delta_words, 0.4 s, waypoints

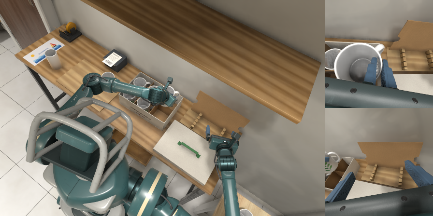R 365 851 392, 18 47 86, 98 0 -21, 110. L 155 919 614, 49 73 48, 70 0 -71, 11. Base. Camera 1149, 9 86 50, 99 -11 0

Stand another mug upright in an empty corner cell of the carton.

R right 0 L right 30 down 8 away 39 tipaway 0 close 11 B500500500
